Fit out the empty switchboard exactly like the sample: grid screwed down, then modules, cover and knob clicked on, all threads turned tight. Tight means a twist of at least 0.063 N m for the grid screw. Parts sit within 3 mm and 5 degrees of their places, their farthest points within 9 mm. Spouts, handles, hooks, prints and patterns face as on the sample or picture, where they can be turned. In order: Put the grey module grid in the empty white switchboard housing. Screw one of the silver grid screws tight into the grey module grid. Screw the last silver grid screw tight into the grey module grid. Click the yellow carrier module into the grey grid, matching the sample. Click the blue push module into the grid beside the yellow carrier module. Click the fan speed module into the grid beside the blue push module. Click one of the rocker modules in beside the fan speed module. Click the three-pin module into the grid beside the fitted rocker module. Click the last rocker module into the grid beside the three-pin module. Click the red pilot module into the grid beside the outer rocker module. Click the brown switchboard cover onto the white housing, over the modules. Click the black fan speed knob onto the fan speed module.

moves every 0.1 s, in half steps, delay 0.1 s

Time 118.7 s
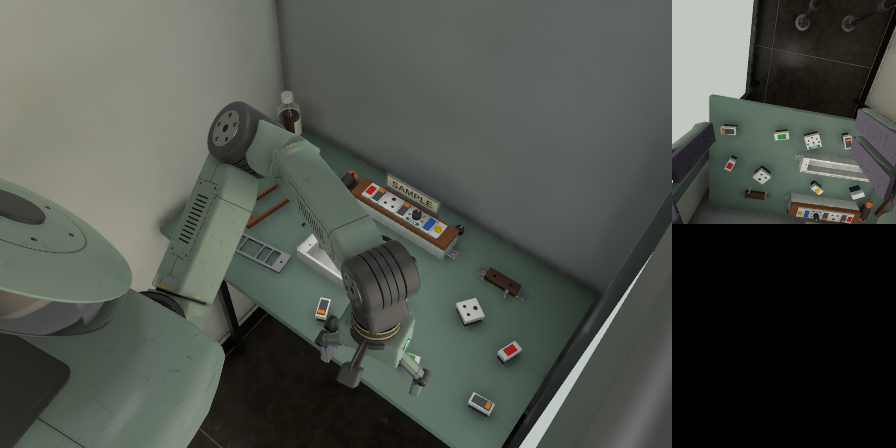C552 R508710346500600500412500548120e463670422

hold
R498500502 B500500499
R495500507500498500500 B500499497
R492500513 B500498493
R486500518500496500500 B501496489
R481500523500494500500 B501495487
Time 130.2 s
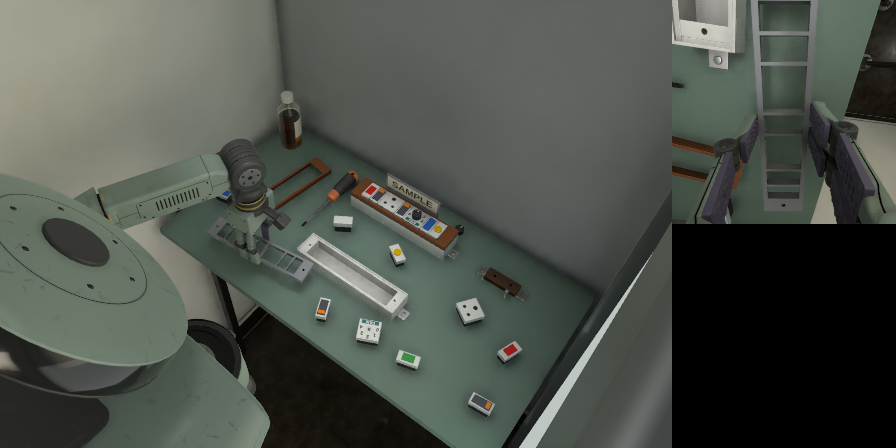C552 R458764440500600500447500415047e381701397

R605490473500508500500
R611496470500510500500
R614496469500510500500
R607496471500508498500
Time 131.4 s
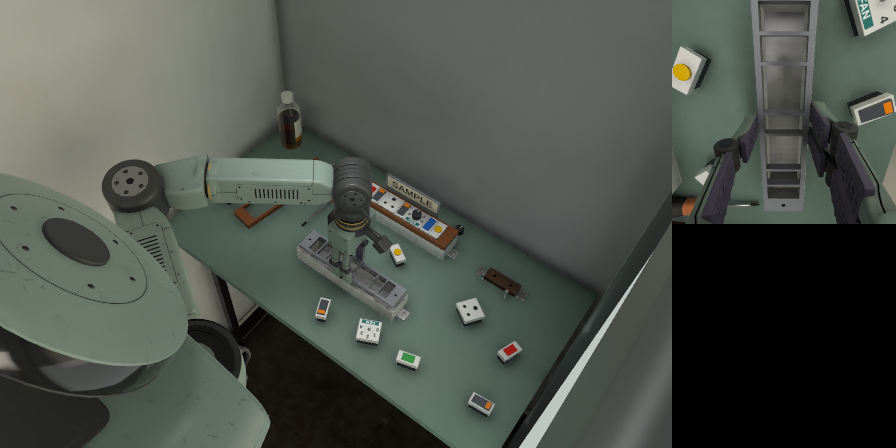C552 R503765429500600500437500422047e413701421

hold
R500504502507500497500
R497506504513500494500
R498508502511500494500
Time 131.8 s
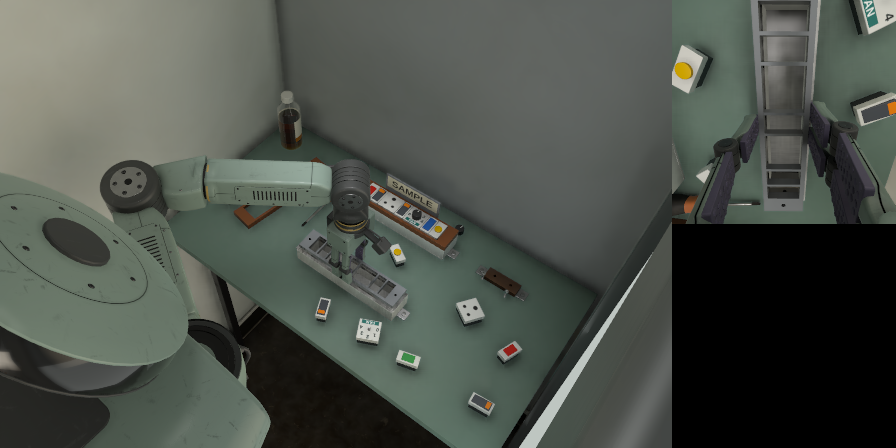C552 R503766429502600505437505422047e411701420

R500508500507500497500
R502506498502500498500
R505502497
R503502496498500498500
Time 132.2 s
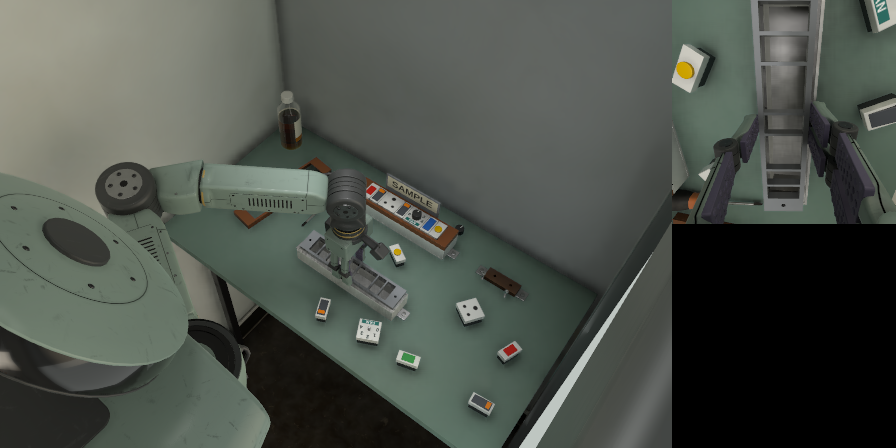C552 R503767429504600508437509423047e410701420

R498504498
R497502495498500500500
R495502495496502501500
R498502500491502506500
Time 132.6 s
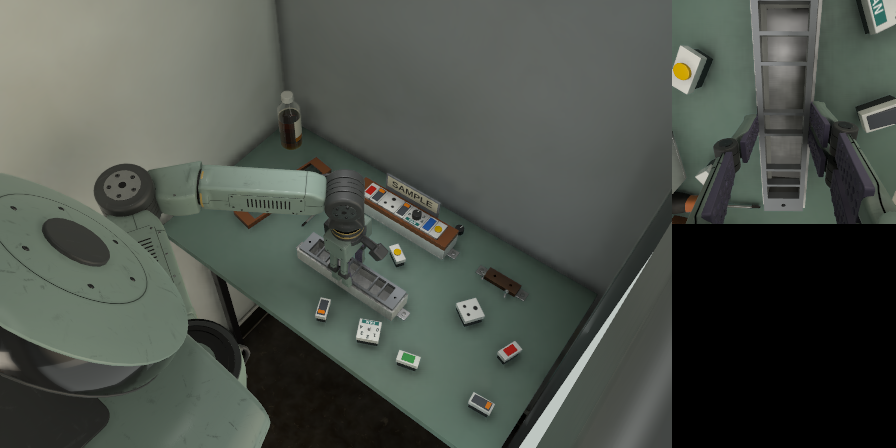C552 R502768428505600506437508423047e409702419

R502504502488500510500
R502504502493500507500
R502504502498500502500
hold
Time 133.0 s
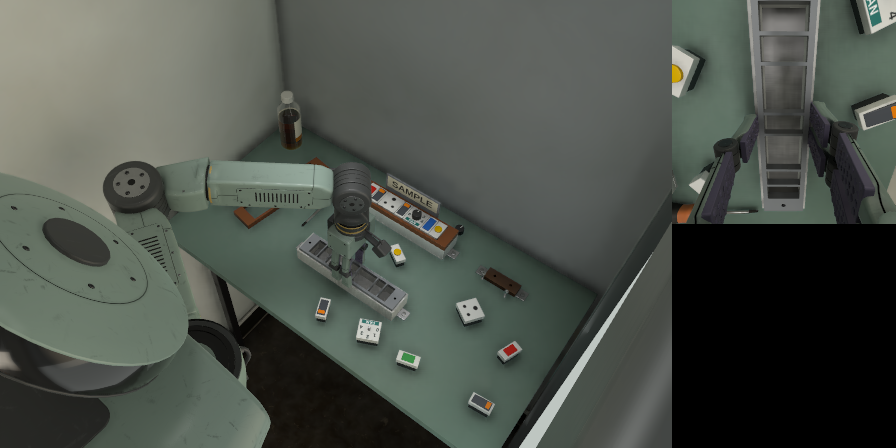C552 R503768428500600500437500422047e413702421

hold
R500504502500500500516
hold
hold
hold
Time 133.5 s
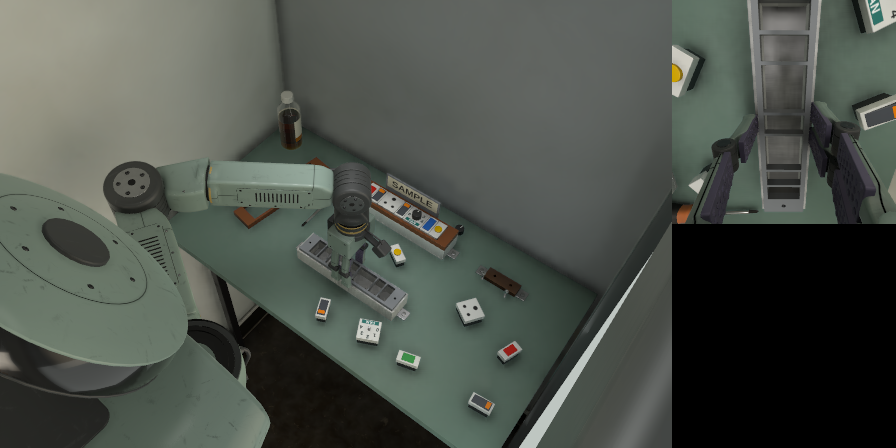C552 R503769429500600500437500422056e413702421

hold
hold
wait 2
R500490498
R504478499500496500460
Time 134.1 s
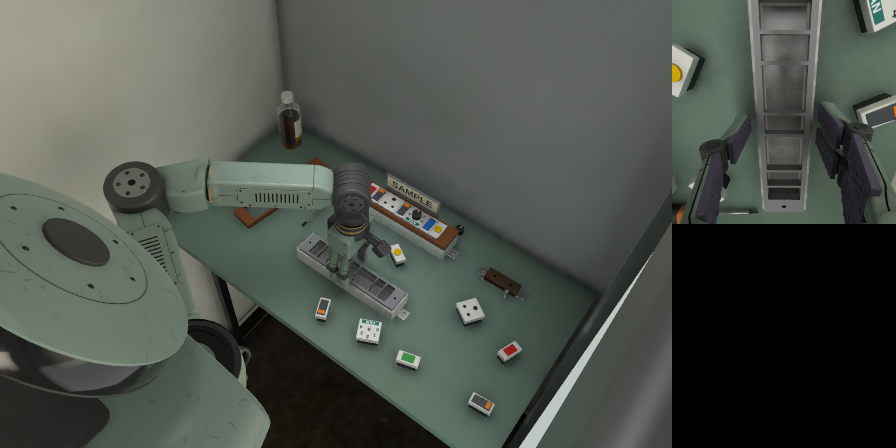C552 R503769429500600500437500422064e413702421

R518470499500482500460
R536470501500466500460
R557480499500448500463
R572492497500434500500
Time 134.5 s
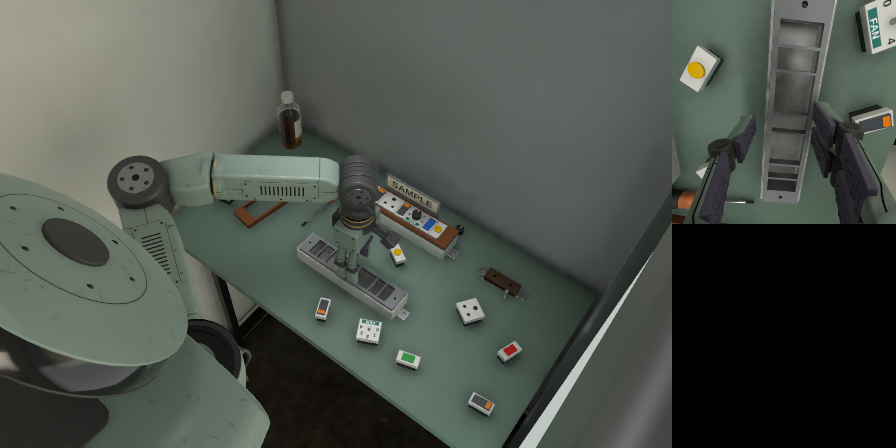C552 R508762429500600500452500412046e420698423

R576496498500430500500
R576498498500430500500
R574496498500430500500
R576496498500428498500
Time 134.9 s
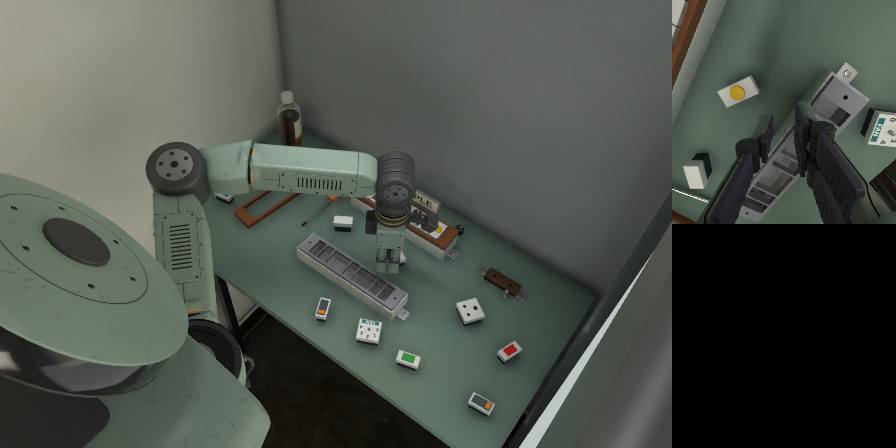C552 R523762428499600500497500400021e433695426

R576498498500428498500
R576498498500430500500
R576496498502430500500
R574496498502430498500
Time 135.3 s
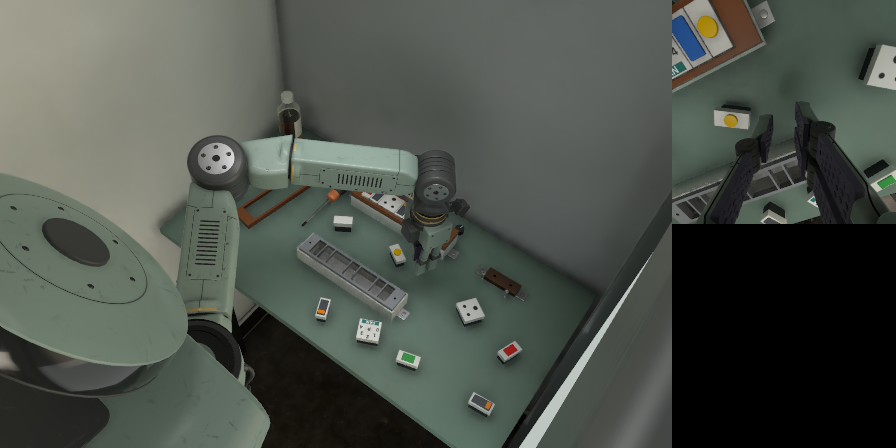C552 R540761428499600499550500413021e450693427

R576496498502428498500
R576498498500428500500
R578498498500428498500e574504485
R571498499502432498500e568508484
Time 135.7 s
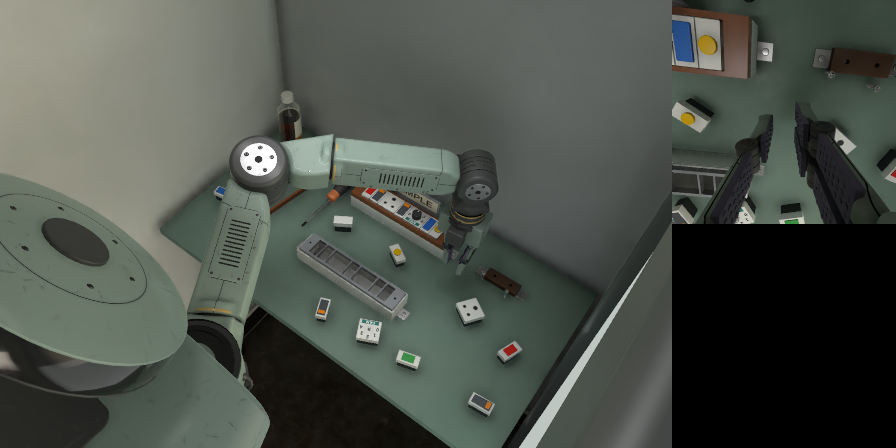C552 R557760427499600499588500452021e467692424

R564506498502440498500e562508483
R547516497500454500500
R527522499500472500500
R510520500
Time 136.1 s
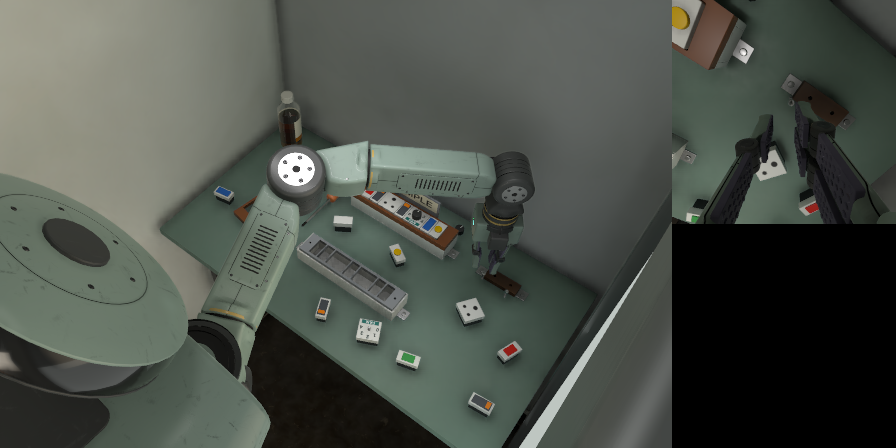C552 R571762426499600499600501497021e482694420

R502514500500498498500
hold
hold
hold
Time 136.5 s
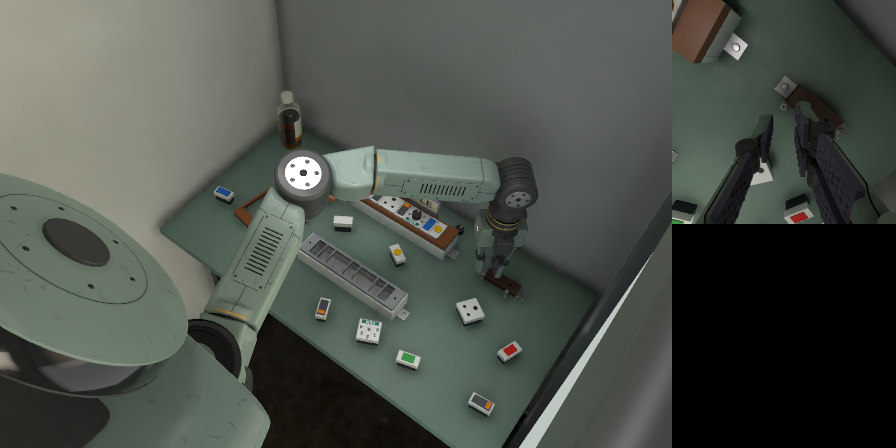C552 R572765426500600500600500499021e482695421

R500508500
R500518500
R500526500
R500530500
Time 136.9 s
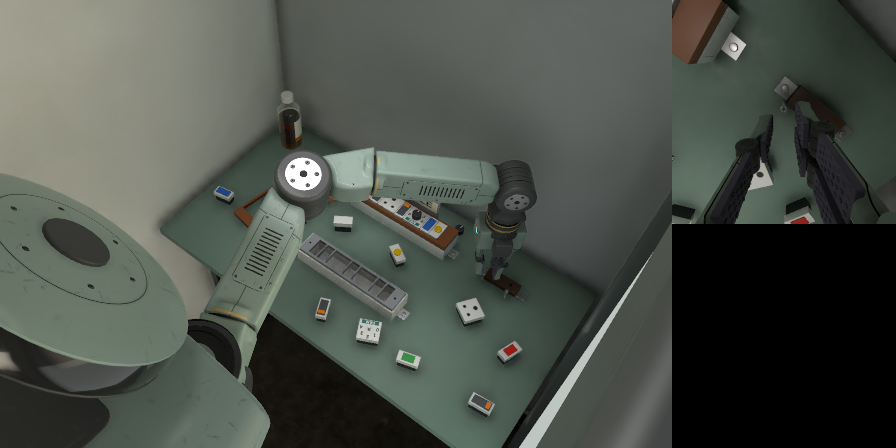C552 R572768426500600500600500499021e482697421

R500526500
R500520500
R500512498
hold
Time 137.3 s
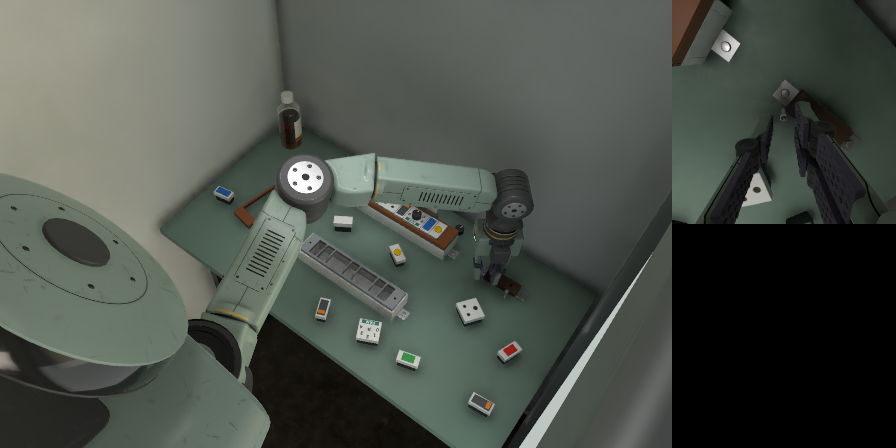C552 R572773426500600500600500499021e482699421

hold
R500498500500500500479
hold
hold
hold
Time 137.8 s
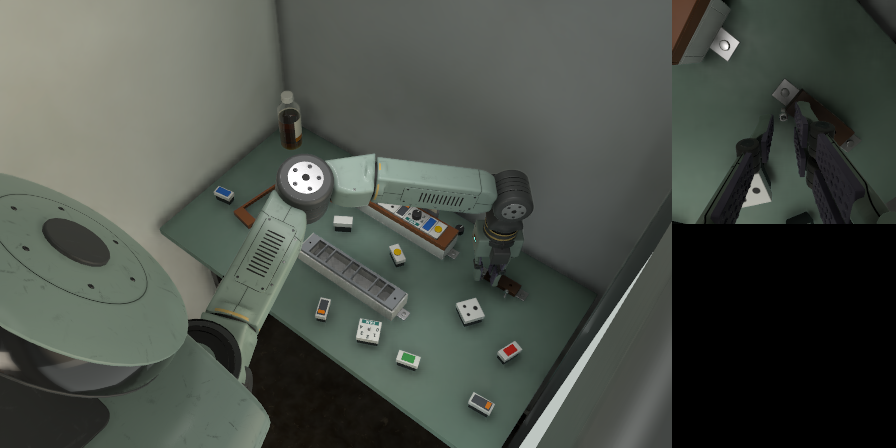C552 R572773426500600500600500499018e482699421

hold
hold
hold
hold
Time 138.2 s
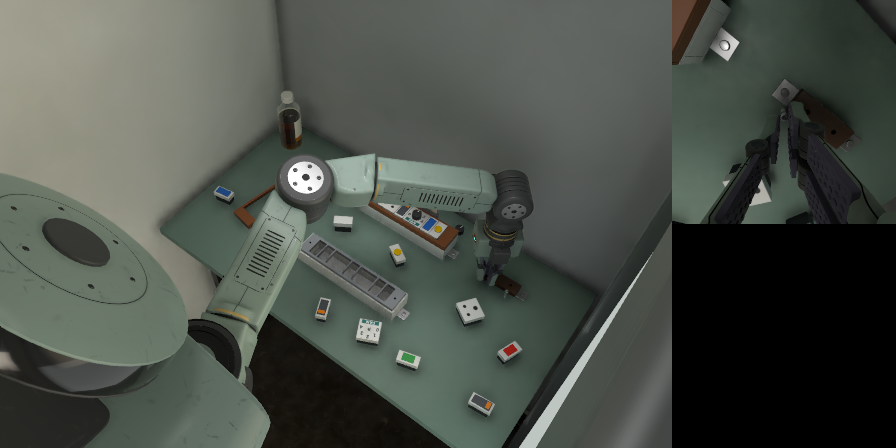C552 R572773426500600500600500499007e482699421

hold
hold
R498492500
R496482499500498500500
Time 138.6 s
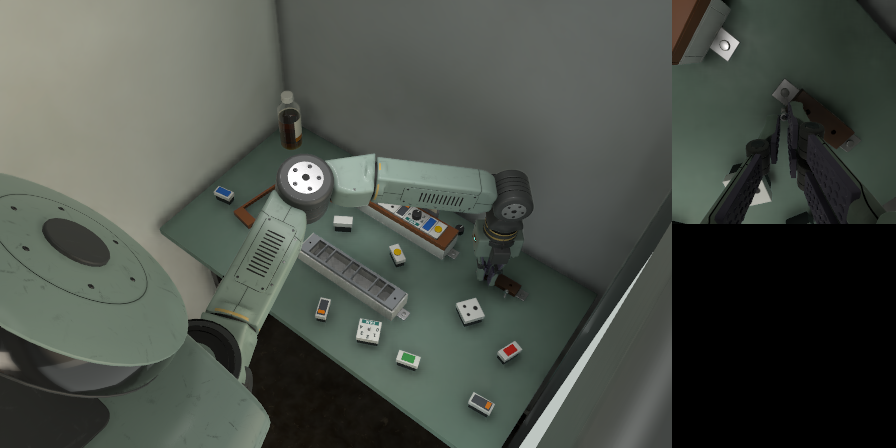C552 R572773426500600500600500499007e482699421

R485468495500488500500
R469462490500478500500
R444466483500460500500
R425474476500444500500
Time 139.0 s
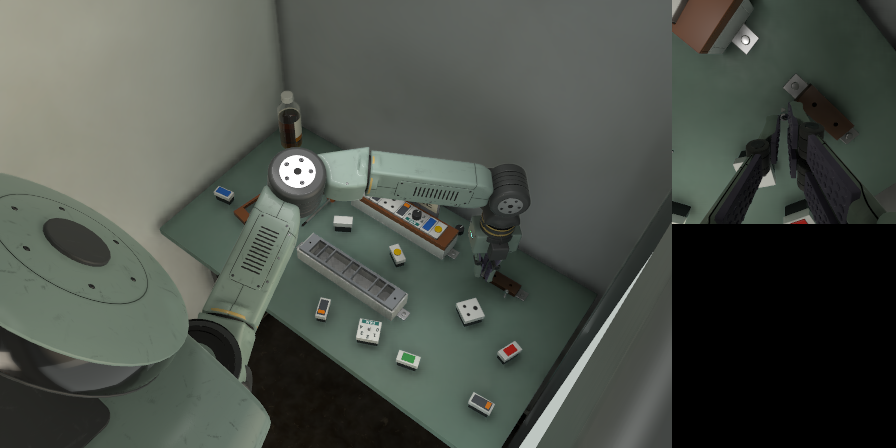C552 R568766425500600500600500508007e478695422

R414476470500436500500
R408478468498434502500
R406478468498432502500e413484506
R408478468498430502500e412490504
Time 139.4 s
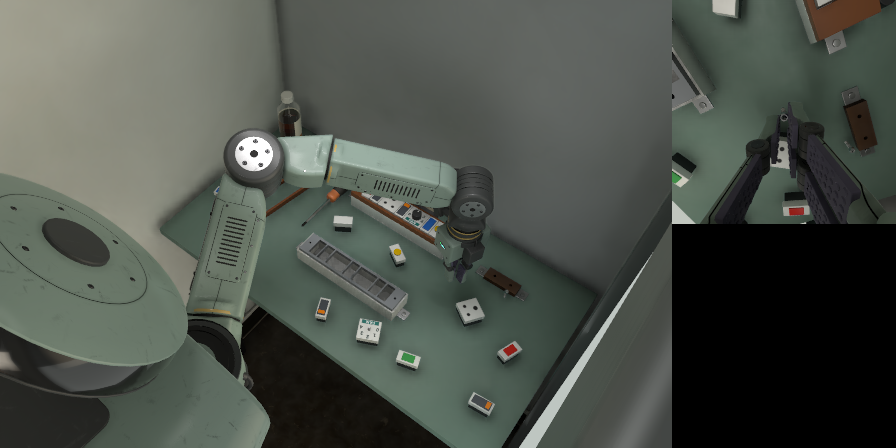C552 R551761419501600501586499550007e461685423

R414480472498436502500
R424482473498444502500e429482491
R437494478500454502500e441508499
R458510486498468502500e461518503
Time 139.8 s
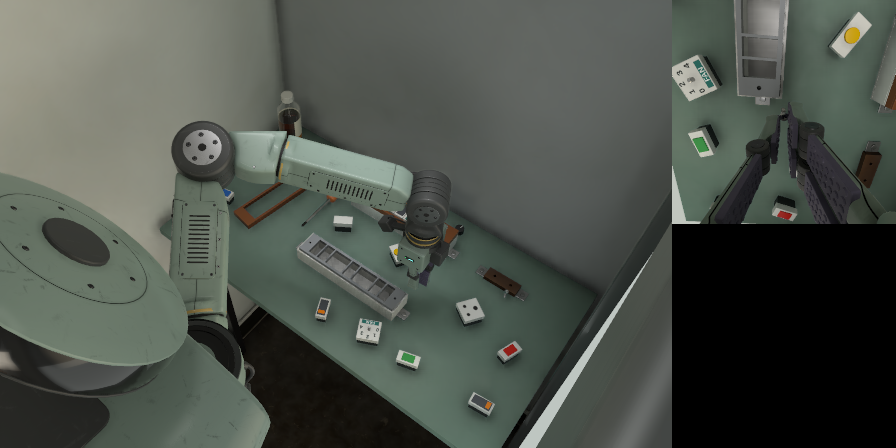C552 R530756412501600501549499587007e440682423

R479518494498482502500
R493520497
R500512498
hold
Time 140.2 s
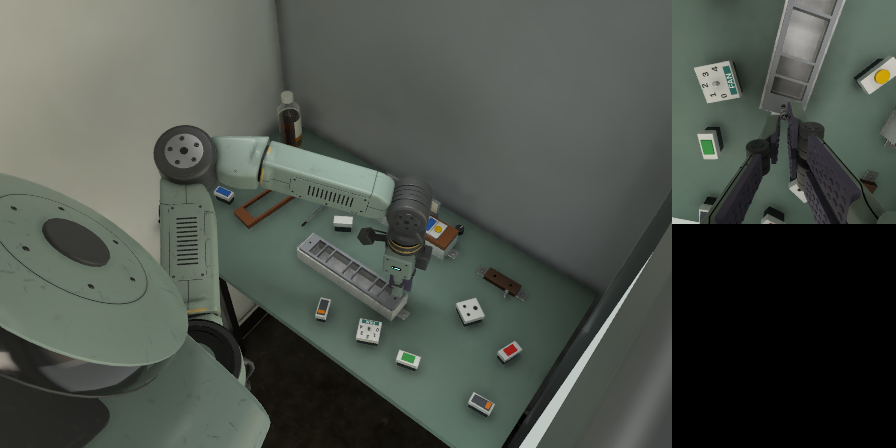C552 R526760411500600500539501592007e438684423

hold
hold
R500504502
R502510502
R502512500
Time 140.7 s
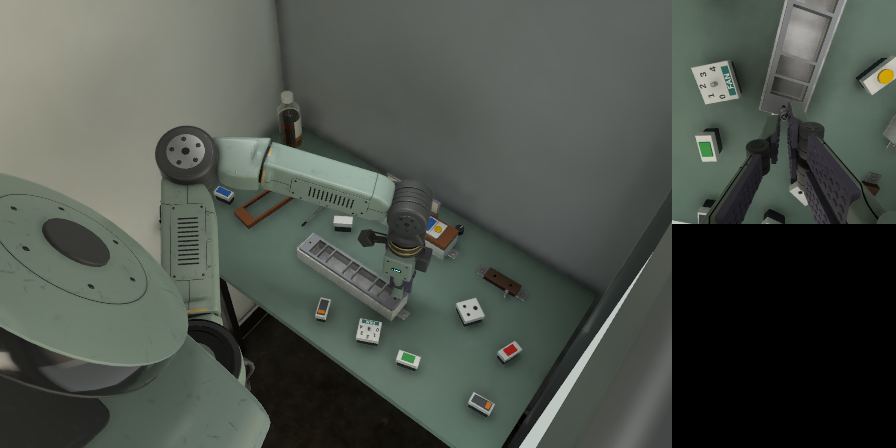C552 R526761411500600500539501592007e438684423

R502512500
R500510500
R500508500
hold
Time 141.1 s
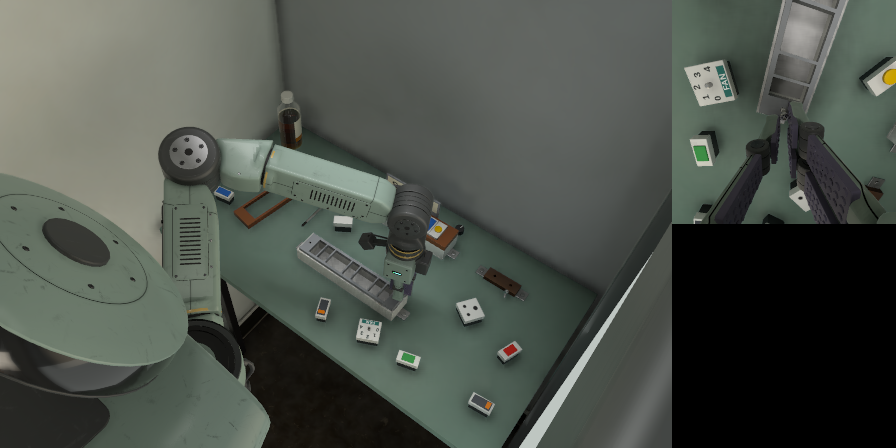C552 R526763411500600500539500592007e438685424

hold
hold
R500504500
R498508500
R498512500
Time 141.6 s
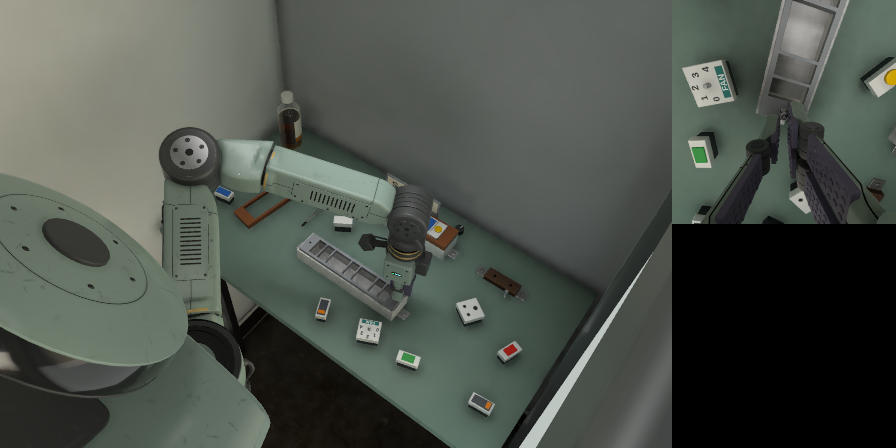C552 R526764411500600500539500592007e438686424

R500512502
R500512500
R500510500
R500506500
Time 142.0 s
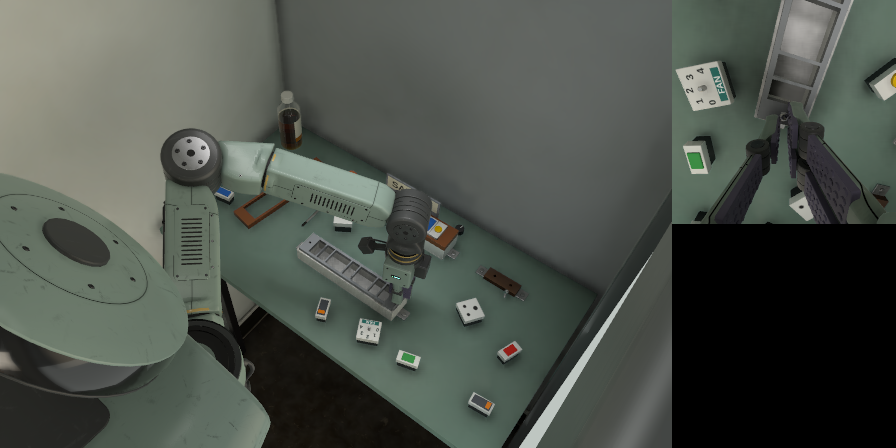C552 R526767411500600500539501592007e438687424

hold
hold
R498500500500548498500
R496500497500596498500
R494500497500614500500
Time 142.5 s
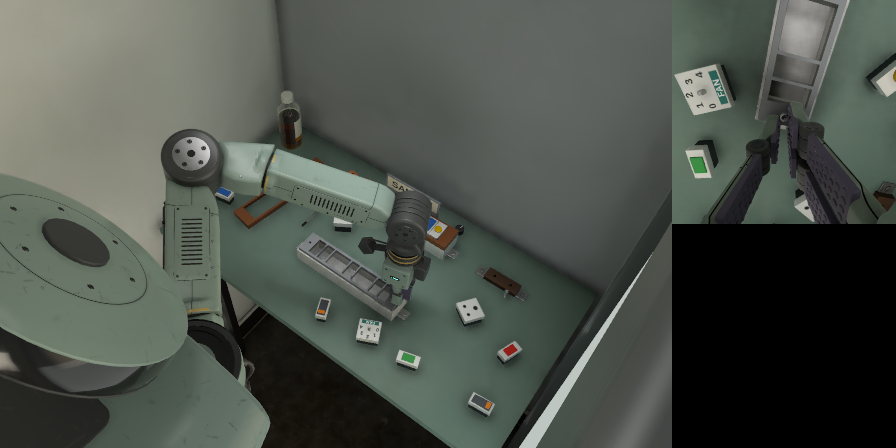C552 R526767410500600500561500579007e438689425

R494500499500614500500
R494500499500614500500e491528506
R494500501502612500500
R493500503500614500500
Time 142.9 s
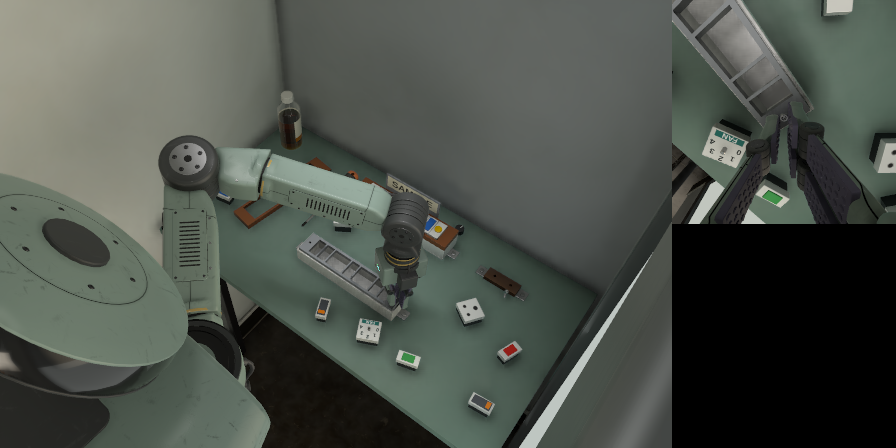C552 R524767410500600500600500506007e436694426

R495500503500616500500
R495500505500616500500
R497500506500614500500
R497500507500612500500
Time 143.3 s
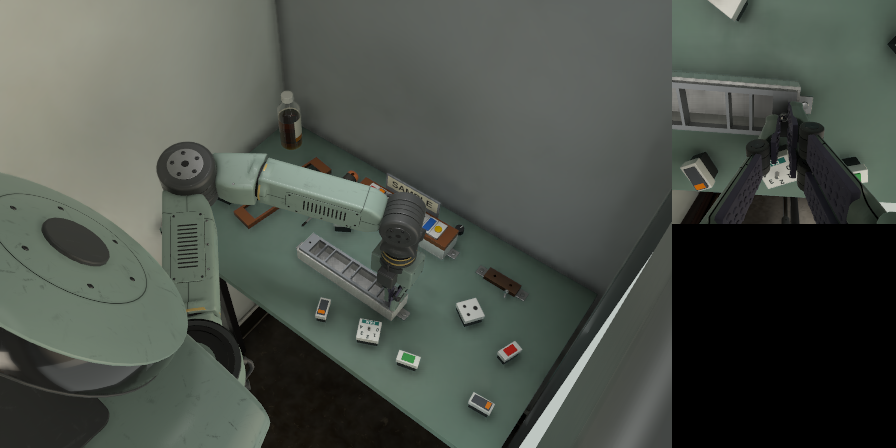C552 R523767410500600500576500435007e435697427

R499500508500616500500
R500500508500616500500e495522503
R501500506500614500500e497526504
R503500507500612500500
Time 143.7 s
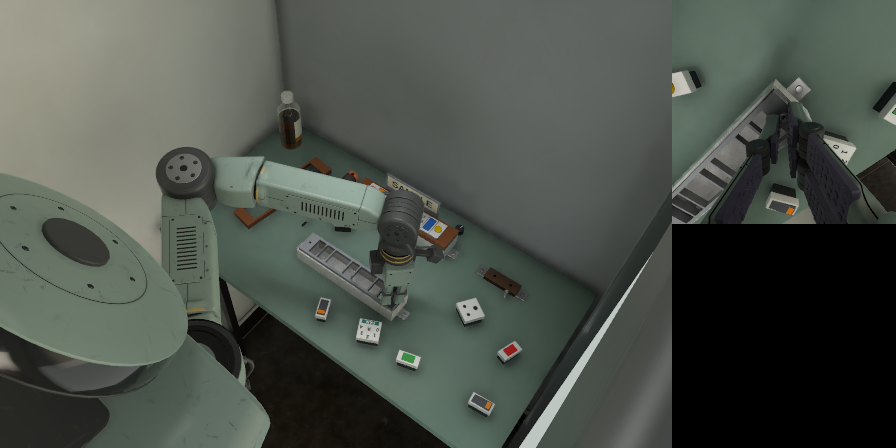C552 R522767411500600500499500400007e434701427

R505500507500614500500
R505500505500614500500
R506500503500614500500
R507500503500616500500
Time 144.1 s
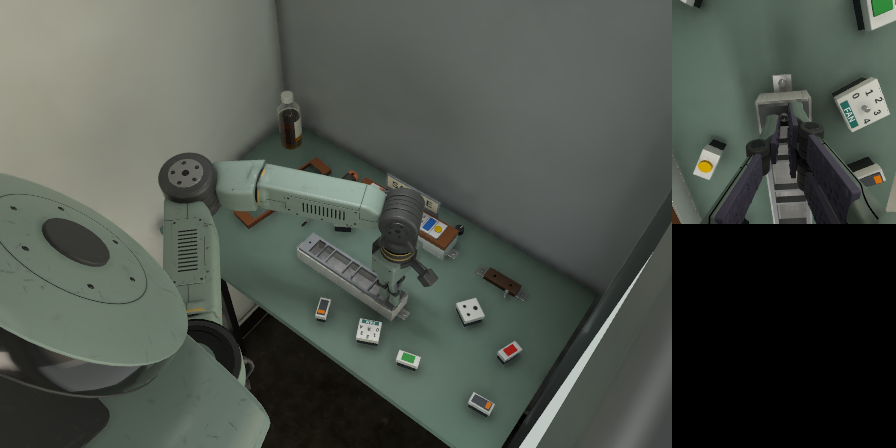C552 R523767413500600500424500435007e434705428

R508500501500614500500
R506500499500612500500
R506500499500614500500
R507498497500614500500
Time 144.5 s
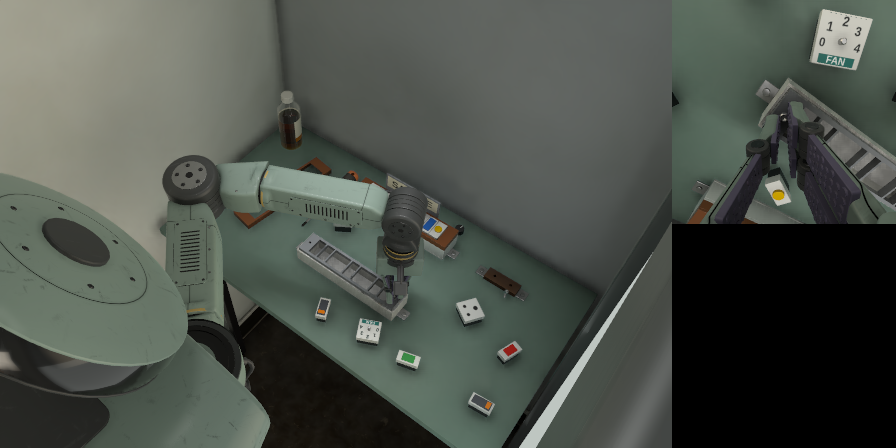C552 R524767413500600500401500516007e435707428

R505498497500614500500e508516501
R505498495500616500500
R503498494500614500500
R501498494500614500500
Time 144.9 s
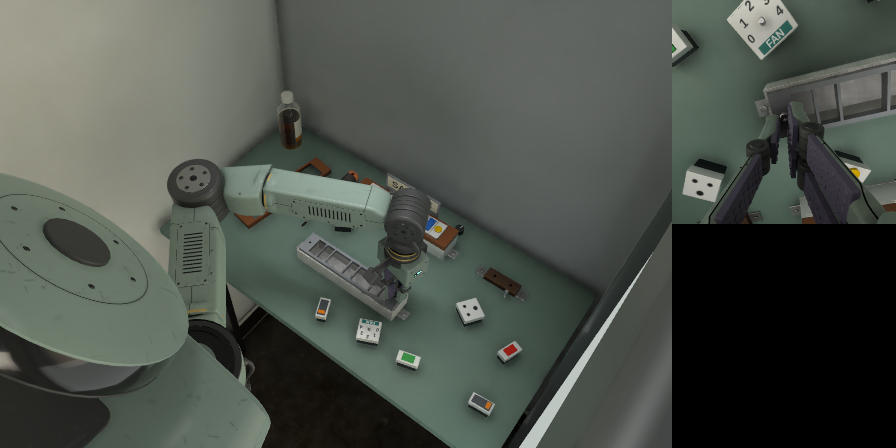C552 R526767412500600500458500591007e437710428

R501498494500602500510e504514501
R498498498500558500500
R500498500500520500500
hold
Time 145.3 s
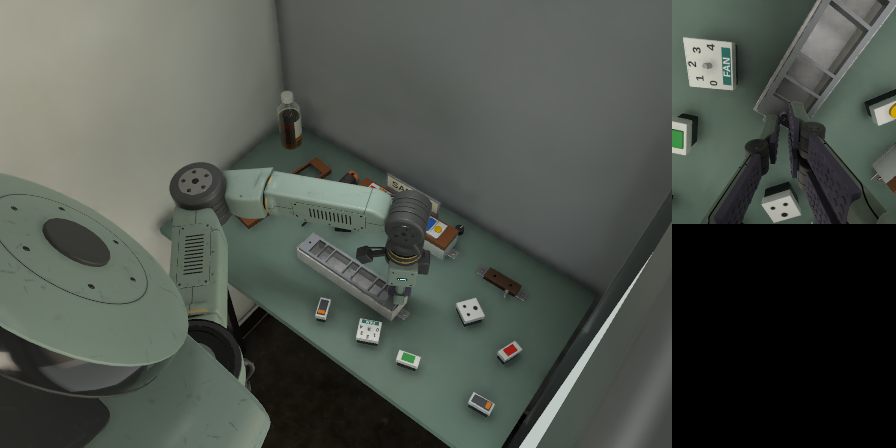C552 R526767411501600500515500599011e437712428

R500500500500492502500
R500500502500452500500
R499498504500408500500
R497498506500388500500e498500500
